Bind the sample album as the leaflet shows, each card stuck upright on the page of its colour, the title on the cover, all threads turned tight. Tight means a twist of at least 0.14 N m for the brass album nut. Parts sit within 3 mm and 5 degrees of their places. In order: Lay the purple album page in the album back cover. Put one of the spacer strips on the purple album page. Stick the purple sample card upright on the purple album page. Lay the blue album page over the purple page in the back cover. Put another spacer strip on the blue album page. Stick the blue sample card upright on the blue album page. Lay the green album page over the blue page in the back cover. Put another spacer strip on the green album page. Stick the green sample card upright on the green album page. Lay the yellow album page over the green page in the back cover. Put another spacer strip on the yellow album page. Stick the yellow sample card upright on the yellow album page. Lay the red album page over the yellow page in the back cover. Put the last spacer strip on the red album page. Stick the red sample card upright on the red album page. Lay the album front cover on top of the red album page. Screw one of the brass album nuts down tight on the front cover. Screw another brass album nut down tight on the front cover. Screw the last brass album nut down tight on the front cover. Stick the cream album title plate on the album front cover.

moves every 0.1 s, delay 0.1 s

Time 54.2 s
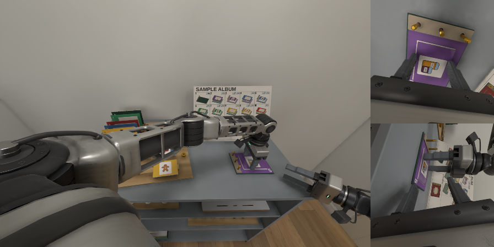C537 R593610316432522570469405500063e604554226 L570621336506600499500502600046e500556315

L503501500
L500504500
L500506500
L499506500
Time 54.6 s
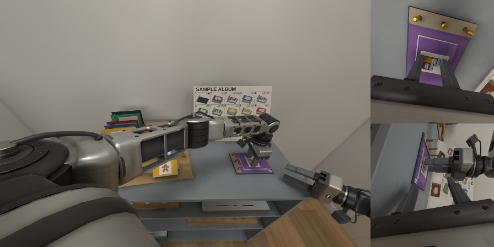C537 R593610316432522570469405500063e604554226 L571622336506600498500502600036e501557314

L500504500
hold
L500503500
L500499500
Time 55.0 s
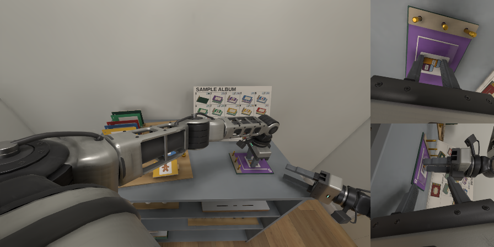C537 R593610316432522570469405500063e604554227 L572623336506600499500501600036e501557314

L500495500
L500489500
L499485500
L497478501
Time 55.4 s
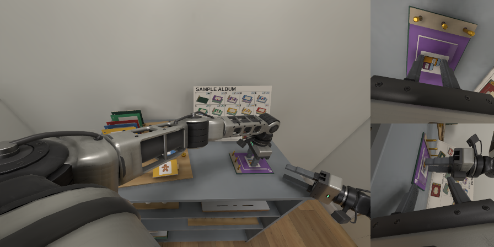C537 R593610316432522570469405500063e604554226 L571619336506600499500501600036e500555315

L491472502500500500487
L477474505
L462482508500499500500
L450488511e447502528
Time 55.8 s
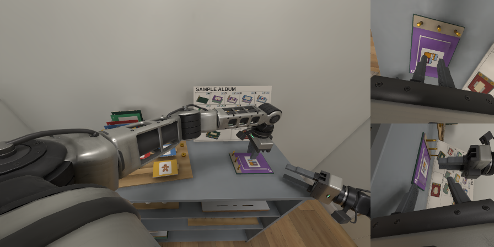C537 R593610316432522570469405500063e604554226 L565609337506600499499501600023e488554324

L444491512500499500500e443501525
L441492512499498500500e441502519
L441493512e442500514
L442492513500499500500
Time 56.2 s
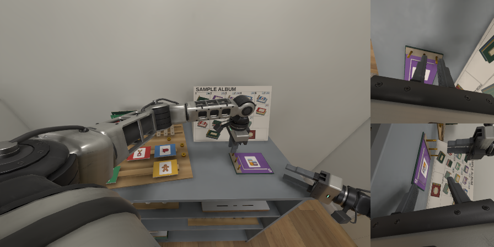C537 R593610316432522570469405500063e604554226 L538604343507600499497501600023e463554333

L442492513500499500500
L442492513
L442492513500499501500
L442492512500498501500
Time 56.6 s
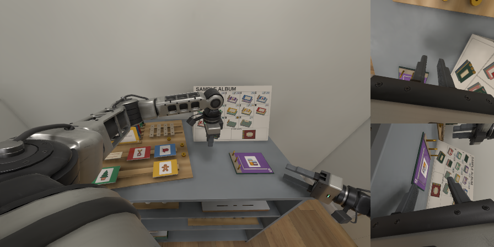C537 R593609316432522570469405500063e604554226 L517601348507600500496500600023e440552333

L443492512
L443492513499499500500
L443491513500499500500
L442492512500498500500
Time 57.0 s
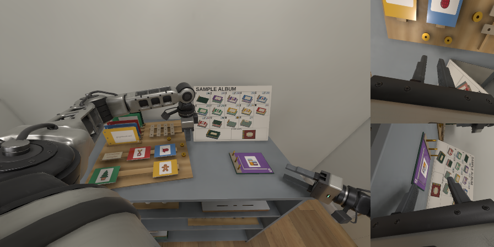C537 R593609316432522570469405500063e604554226 L489597354507600500493500600023e418546327

L442492512
L442491513500499500500
L443491513500499500500
L443492513500498500500
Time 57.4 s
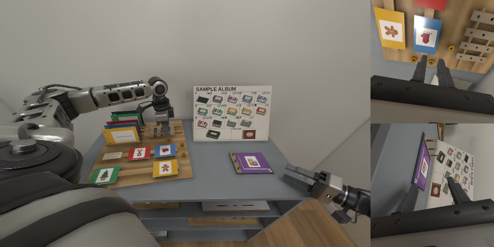C537 R593609316432522570469405500063e604554226 L468594359507600501492500600023e402537317

L443492513
L442491513500499500500
L442491512500499499500
L442492512500498499500
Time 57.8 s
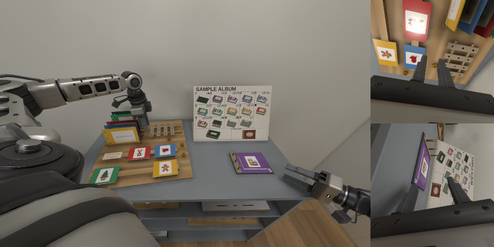C537 R593609316432522570469405500063e604554226 L440590365508600501490500599023e393528306

L444492513
L447492512500499501500e493495489
L452493510500499501500e495498492
L461494508501499500500e496498493
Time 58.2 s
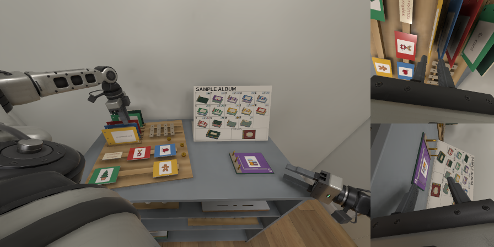C537 R593610316432522570469405500063e604554226 L418587370508600501488500599023e389525301

L469496506
L480497505
L488499503
L495499502
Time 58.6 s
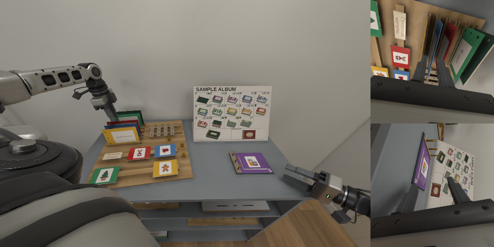C537 R593610316432522570469405500063e604554226 L408585372509600502487500599023e389525300

L498500500500499500500
L500500500
hold
hold
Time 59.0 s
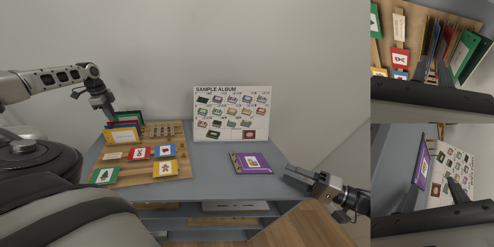C537 R593610316432522570469405500063e604554226 L407585372509600502486500599023e389525300

L502503501
L504507501
L507513502
L510517502
L510520502
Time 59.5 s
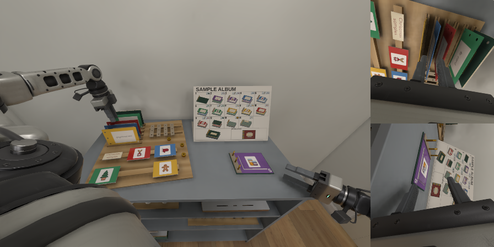C537 R593610316432522570469405500063e604554226 L409589372509600502486500599023e390526302

L508521502
L505520501
L502517501
L501512500
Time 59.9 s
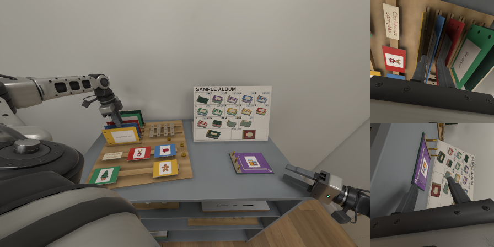C537 R593610316432522570469405500063e604554226 L412597373509600502486500599023e391527304

L501508500
L500504500
hold
hold
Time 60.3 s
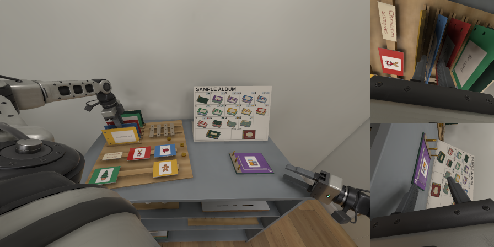C537 R593610316432522570469405500063e604554226 L412600373509600502486500599023e391527304

L500500500500500500477
hold
hold
hold
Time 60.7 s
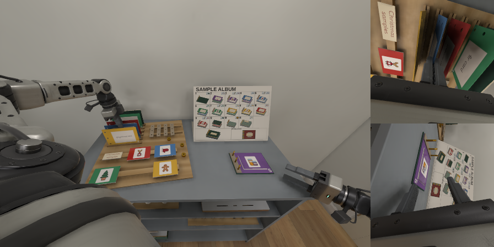C537 R593610316432522570469405500063e604554226 L412600373509600501486500599001e391527305

hold
hold
L500495501
L501489501
L505482502
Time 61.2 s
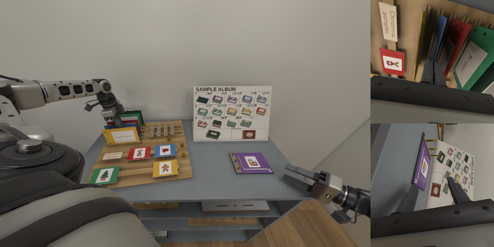C537 R593610316432522570469405500063e604554226 L413599373509600501486501599001e391527304

L512479503
L528480504
L544483506
L553486507
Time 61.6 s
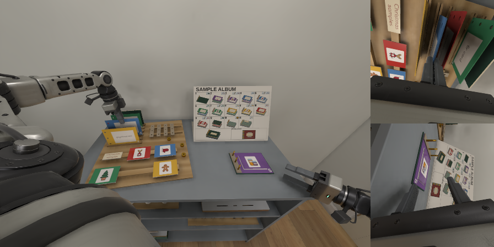C537 R593610316432522570469405500063e604554226 L424590375509600502486500599001e393529307

L556487507
L556486505499500500500
L555486501498501499500
L554485494496501498500
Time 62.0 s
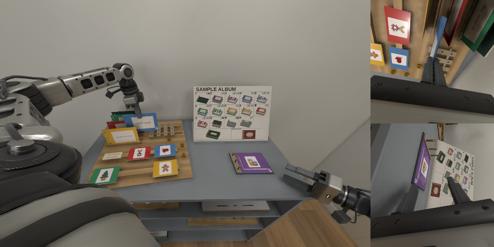C537 R593610316432522570469405500063e604554226 L447584376509600500487501599001e402535317

L553485485495501497500
L551483476493502496500
L549482469490503495500e518502513
L549482465489503494500
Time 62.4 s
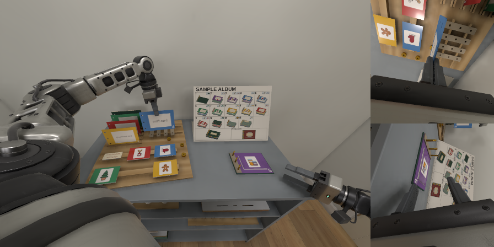C537 R593610316432522570469405500063e604554226 L469577367514598490490512599001e411538324

R500499500501500500460 L549483463489502494500
R497492498504498500500 L549485462489502494500
R492484496508496501500 L549486462489503494500
R486471493516494501500 L549488462489503494500
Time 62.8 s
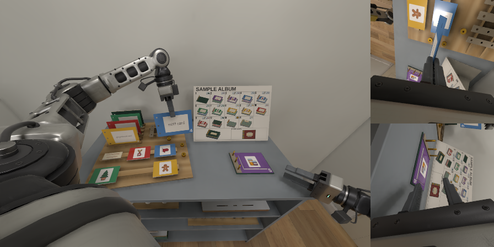C537 R592607316431519570469405496023e605553225 L487571353521595476494526596001e420540329

R479461490523491502500 L549489462489502494500
R473456487527489502500 L550490461489502494500e528504510
R468458484528489502500 L550491461489503494500
R465461481528489503500 L549491462489503494500
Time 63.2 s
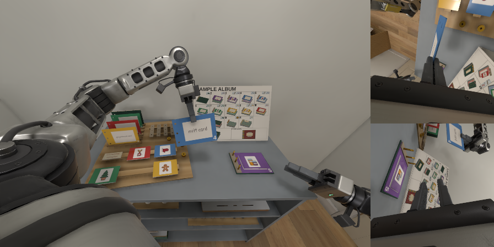C537 R580589310421492561475414456023e607553220 L511566335528587458501543590001e433543333

R464466480527488503500 L549491462488502494500
R466479481524490502500 L549491462488502493500
R470493484519492501500 L546494465489502493500
R479498491511495501500e496505506 L532508475491502494500
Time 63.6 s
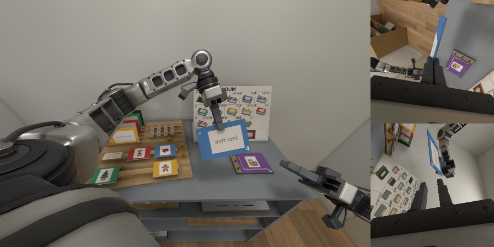C537 R566580302414471542486434426023e606556219 L532563319533575443509557582001e448547335

R488498499 L516521487492502496500
R487496505 L505518496495501497500
R483495508 L501507499
R482493509
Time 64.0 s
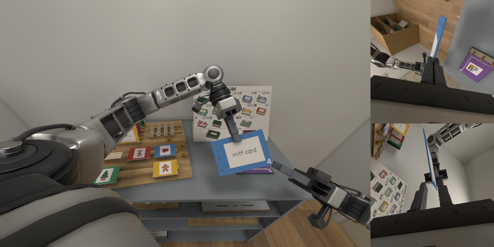C537 R561579303413470540487437423023e605556221 L536569315535569437513563577001e450552334

R482494508
R486495506
R491497504500500500478
hold
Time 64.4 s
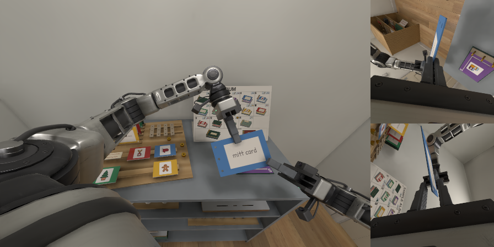C537 R554576306413470540487437424008e605556223 L536569315535570437513563577001e450552334

R499500501
hold
L500500500
R500500500
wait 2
L500500500500500500529
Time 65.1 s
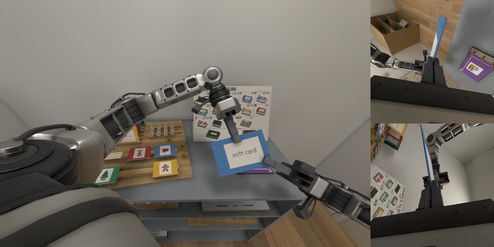C537 R554576306413470539487437423001e605556223 L536569315535570437513563577001e449552334

hold
hold
hold
L498498502
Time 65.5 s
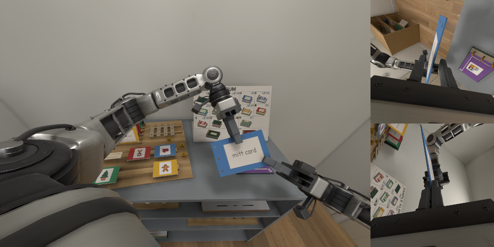C537 R554576306413470540487437424001e605556223 L536569315535570437513563577030e449552334

L495496505
R503501502499501500500 L491492509501500501500
R507505504496502500500 L487490513502500501500
R515511509490503501500 L493495512507500504500
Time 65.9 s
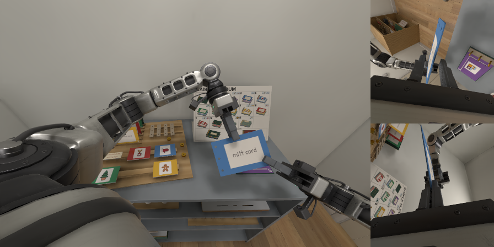C537 R556578307414471542486434427001e605556223 L532565320535571439512561578030e447551334

R523517515484505501500 L508507508514500508500
R530522519480507501500 L522518503519500511500e531485504
R534525521478508501500 L529526500522500513500
R535526521478508501500 L530532499523500513540
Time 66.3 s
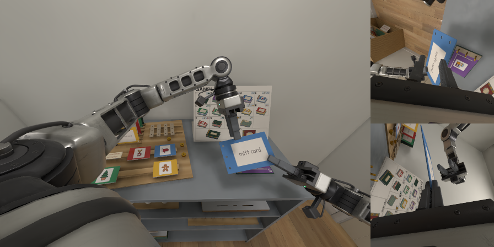C537 R569587316419485557481415451001e604555224 L541573321521590462504538592036e458545336

R535526521477508501500 L529537498522500512540
R535527521477508501500 L528540499519500510540
R533526520478508501500 L526542499517500509540
R529523517481507501500 L523539499515499508500
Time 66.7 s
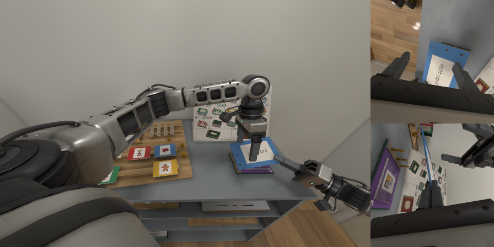C537 R583598324426504568479404483001e601555230 L552591320506599488500512599110e476545332

R525519514484506501500 L519532499512500506500
R518514510488504501500 L513523499509500504500
R511509507492503500500 L508515500506500503500
R506505504496502500500 L505508500
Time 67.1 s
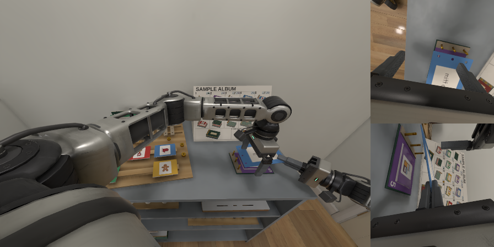C537 R590603328430515570479402499001e596558236 L558599320500600500499500600110e486547327

L502503500
hold
hold
R500499500500500500500
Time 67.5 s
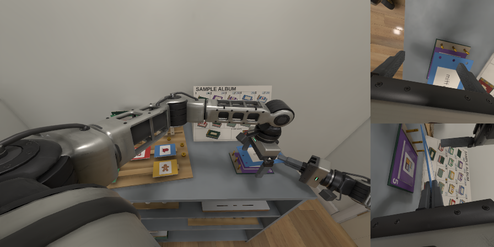C537 R590603328430515570479402500001e595558237 L558600320500600500500500600110e486547327

R499500500
R497501501
R494502501
R490503502499499500500
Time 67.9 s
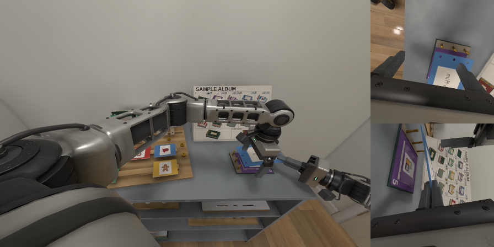C537 R588604328430515570479402500001e595558237 L558600320500600500500500600110e486547327

R490504502
R491504502
R493505501
R497505501
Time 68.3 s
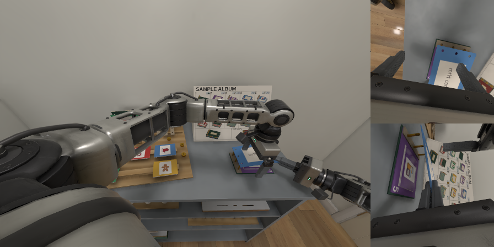C537 R585606329430515570479402501001e595558237 L558600320500600500499500600110e486547327

R499506500
R500507500
R500507500
R500507500
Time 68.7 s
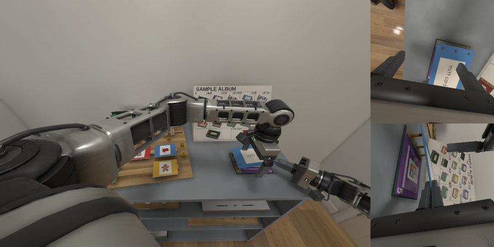C537 R585608329430515570479402501001e592561238 L558600320500600500499500600110e486547327

R499507500
R500506500
R500503500
hold
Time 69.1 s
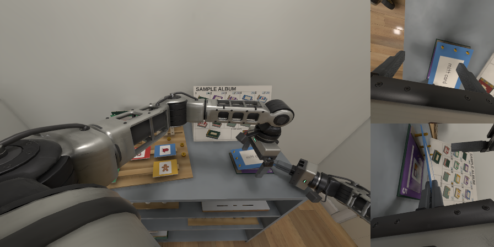C537 R585610329430515570479402501001e590564240 L558600320500600500499500600110e486547327

hold
hold
R500501500 L495501503500497500460
R500501500500500498500 L489501509501494500460
R499502500500500496500 L479502518500488500460e479498510
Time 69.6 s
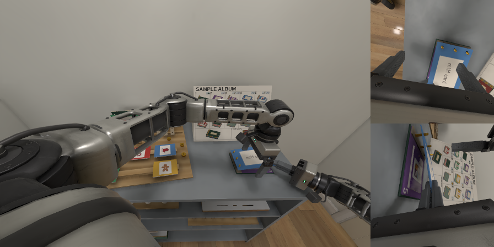C537 R585611329430516570478402501001e590564240 L556600322500600500495500600070e484548328

R499502500500500495500 L470502526500482500464
R498502500500500496500 L462502533500477500500
R499501500500500497540 L457503537500474500500
R500500500500500498540 L454503539500473500500
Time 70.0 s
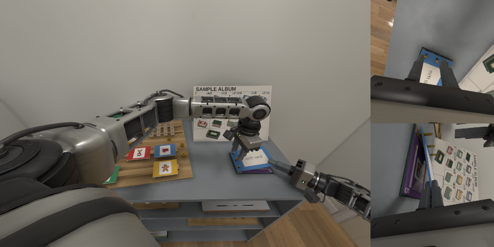C537 R584612329431520570473404501001e593561238 L543601333500600500469500595034e469548333

R500500500500500499540 L454503539500473500500
R500500500500500500522 L454503540500473500500
L455503539500473500500e463495502
L455503539500473500500
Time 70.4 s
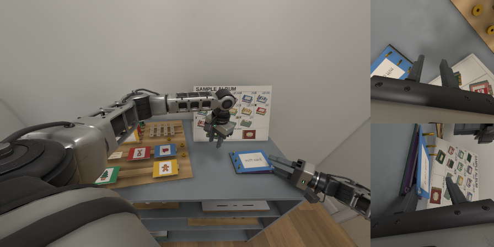C537 R584612329431521570472404501056e593561238 L521603351500600500431500572034e451548335

L455502539500473500500
R501500499 L454504539500473500500
R504500499 L455503539500473500500
R509500497 L454503539500474501500
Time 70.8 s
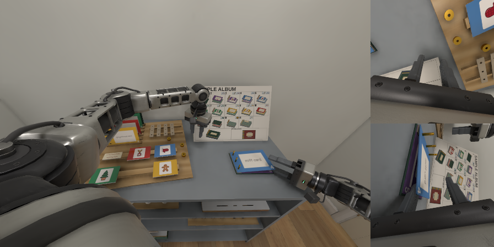C537 R585612329431521570472404501056e593561238 L504604366500600500410500544034e438547334

R512500495 L455503539501474501500
R514500493 L458503536501475500500
R514499491 L462502533500477500500e493496499
R512497488 L469502527500481500500e497495500
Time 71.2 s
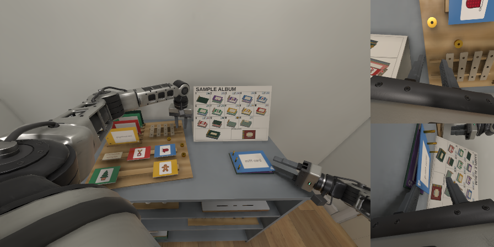C537 R590612326431521570472404501056e592563238 L484605384500600500400500503034e433546333

R510496485 L476502521501486500500
R506495482 L484501514501491500500
R503494482e522481481 L490500509500494500500
R502495486 L496500504
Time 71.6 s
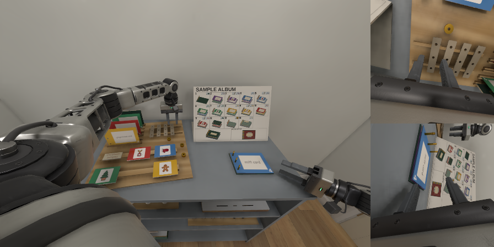C537 R593610319431521570472404501056e600557230 L476606390500600500401500487034e433545333

R501497491
hold
hold
hold
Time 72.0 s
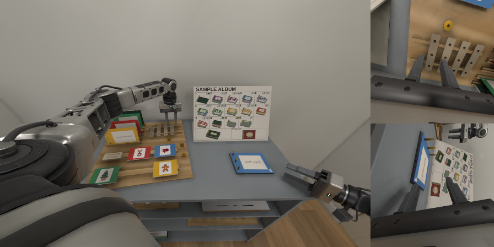C537 R594609317431521570472404501056e602555228 L476606391500600500401500487034e433545333

L500503500
L500507500
L500513500
L500518499
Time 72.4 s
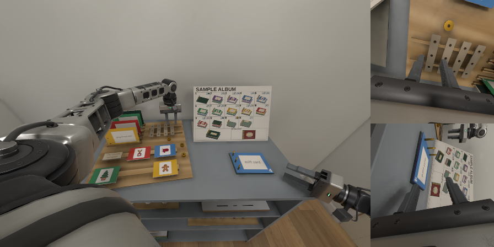C537 R594609317431521570472404501056e602555228 L476609391500600500401500487034e433546333

L500521499
L500521499501499500500
L500518500
L500514500
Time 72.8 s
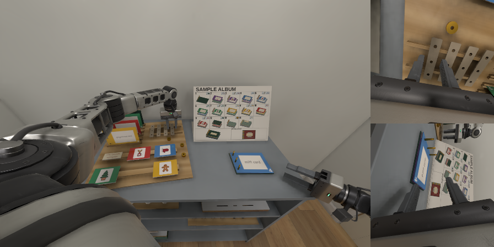C537 R594609317431521570472404501056e602555228 L476618390500600501401500486034e434550332

L500509500
L500505500
L500502500
hold
